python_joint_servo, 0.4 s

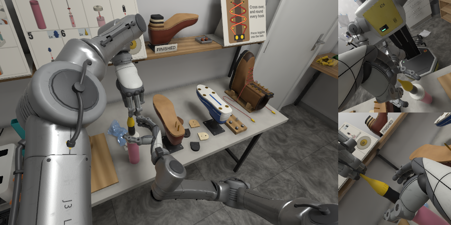R joints 31 16 -52 117 -41 -75 150, 626 8 217, 77 64 -4, 64 -77 0, 76, tips 11 5 134, 25 97 135, 7 97 135, -12 97 131. L joints 119 19 -108 42 164 -114 -125, 629 12 313, 0 1 -100, 99 15 0, 35, tips 15 -26 134, 25 -76 136, 7 -76 135, -11 -43 71. Torso joints 626. Base. Camera 176 118 713, 64 -37 -67, -44 -89 7
right.servo_j([0.549, 0.279, -0.908, 2.047, -0.720, -1.316, 2.625])
right.gripper.move(0.076)
right.move_thumb(0.011, 0.005, 0.134)
right.move_index(0.025, 0.097, 0.135)
right.move_middle(0.007, 0.097, 0.135)
right.move_ring(-0.012, 0.097, 0.131)
left.servo_j([2.077, 0.336, -1.883, 0.737, 2.859, -1.987, -2.189])
left.gripper.move(0.035)
left.move_thumb(0.015, -0.026, 0.134)
left.move_index(0.025, -0.076, 0.136)
left.move_middle(0.007, -0.076, 0.135)
left.move_ring(-0.011, -0.043, 0.071)
torso.move(0.626)
base.move(0.000, 0.000, 0.000)

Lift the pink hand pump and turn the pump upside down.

right.servo_j([0.460, 0.261, -0.897, 1.982, -0.805, -1.194, 2.675])
right.move_thumb(0.011, 0.005, 0.133)
left.servo_j([2.074, 0.461, -1.822, 0.872, 2.894, -1.796, -1.868])
left.move_thumb(0.014, -0.026, 0.134)
left.move_index(0.025, -0.076, 0.135)
left.move_middle(0.007, -0.077, 0.135)
torso.move(0.625)
